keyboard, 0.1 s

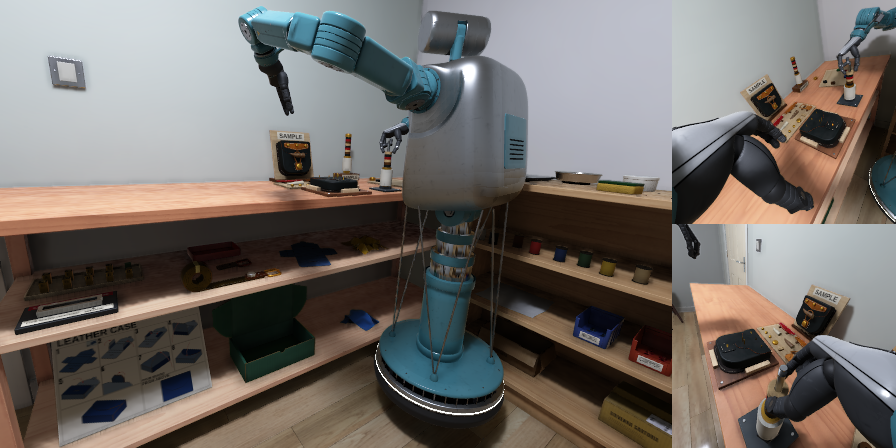R 227 4 1355, -16 87 -47, -94 1 33, 19, tips 15 23 124, 15 68 125, 6 45 64. L -145 -105 976, 34 94 5, 13 0 -99, 81, tips 15 1 124, 21 -95 126, 5 -95 125. Base. Camera 996, 1 24 97, 100 -5 0

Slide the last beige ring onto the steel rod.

R> d1 w4 z9 thumb 0 -6 0 index 0 7 0 middle 0 -1 4 L> x1
